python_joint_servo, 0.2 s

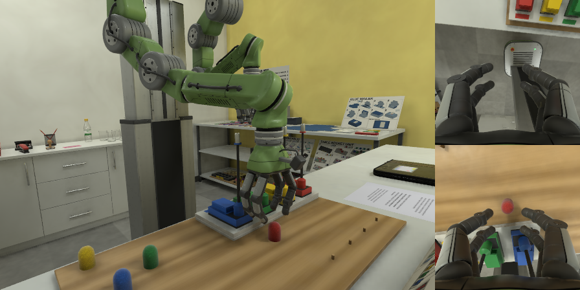R joints -10 -6 44 45 149 100 -98, 488 -126 820, 1 0 -100, -22 -97 0, 48, tips 18 -32 147, 18 32 147, -18 32 147, -18 -32 147. L joints -8 -61 46 127 58 -145 153, 221 180 993, 0 0 -100, -4 -100 0, 49, tips 18 33 147, 18 -32 147, -18 -32 147, -18 32 147. Torso joints 833. Base. Camera 775 -579 1057, -69 71 -17, 72 69 -3
right.servo_j([-0.173, -0.110, 0.775, 0.791, 2.606, 1.744, -1.708])
right.gripper.move(0.048)
right.move_thumb(0.018, -0.032, 0.147)
right.move_index(0.018, 0.032, 0.147)
right.move_middle(-0.018, 0.032, 0.147)
right.move_ring(-0.018, -0.032, 0.147)
left.servo_j([-0.133, -1.071, 0.808, 2.209, 1.004, -2.530, 2.673])
left.gripper.move(0.049)
left.move_thumb(0.018, 0.033, 0.147)
left.move_index(0.018, -0.032, 0.147)
left.move_middle(-0.018, -0.032, 0.147)
left.move_ring(-0.018, 0.032, 0.147)
torso.move(0.833)
base.move(0.000, 0.000, 0.000)

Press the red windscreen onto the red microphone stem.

right.servo_j([-0.173, -0.059, 0.690, 0.753, 2.648, 1.649, -1.666])
right.gripper.move(0.038)
right.move_thumb(0.018, -0.027, 0.147)
right.move_index(0.018, 0.027, 0.147)
right.move_middle(-0.018, 0.027, 0.147)
right.move_ring(-0.018, -0.027, 0.147)
left.gripper.move(0.050)
